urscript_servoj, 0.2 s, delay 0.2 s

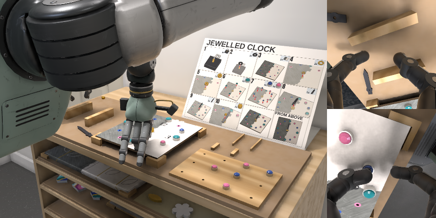R joints 103 19 -111 121 -69 2 -12, 398 -54 46, 0 1 -100, -93 -37 0, 22, tips 0 -21 127, 23 99 132, 0 19 131, -23 98 132. L joints 119 51 -128 110 -70 12 -60, 494 313 92, 0 0 -100, 91 -42 0, 33, tips 0 26 145, 23 -101 131, 0 -25 147, -23 -102 129. Torso joints 707. Base. Camera -210 -577 465, 75 56 -36, 59 -80 -1
servoj([1.7923, 0.3360, -1.9363, 2.1107, -1.2088, 0.0270, -0.2127]) # right
rq_move(210) # right
set_thumb([0.000, -0.021, 0.127]) # right
set_index([0.023, 0.099, 0.132]) # right
set_middle([0.000, 0.019, 0.131]) # right
set_ring([-0.023, 0.098, 0.132]) # right
servoj([2.0798, 0.8969, -2.2371, 1.9279, -1.2220, 0.2010, -1.0450]) # left
rq_move(188) # left
set_thumb([0.000, 0.026, 0.145]) # left
set_index([0.023, -0.101, 0.131]) # left
set_middle([0.000, -0.025, 0.147]) # left
set_ring([-0.023, -0.102, 0.129]) # left
set_torso([0.707])
set_base([0.000, 0.000, 0.0000])

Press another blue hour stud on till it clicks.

servoj([1.7685, 0.3306, -1.9534, 2.0957, -1.2001, 0.0092, -0.2259]) # right
rq_move(208) # right
set_thumb([0.000, -0.022, 0.132]) # right
set_index([0.023, 0.102, 0.130]) # right
set_ring([-0.023, 0.102, 0.130]) # right
servoj([2.0795, 0.8946, -2.2367, 1.9254, -1.2225, 0.2027, -1.0453]) # left
set_thumb([0.000, 0.027, 0.145]) # left
set_index([0.023, -0.104, 0.128]) # left
set_ring([-0.023, -0.103, 0.129]) # left
set_base([0.000, 0.000, -0.0001])
